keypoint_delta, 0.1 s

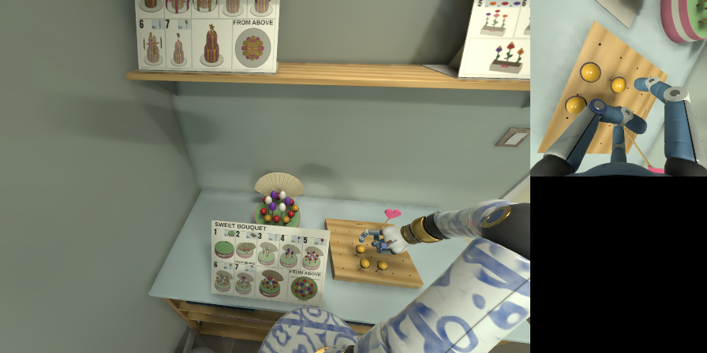R 400 672 387, -39 89 25, 14 -21 97, 48, tips 0 28 103, 30 17 147, -29 17 147. Base. Camera 1628, 0 64 77, 100 0 0

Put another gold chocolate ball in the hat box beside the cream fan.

R501503500499501496501500504t500500500i500500500m500500500
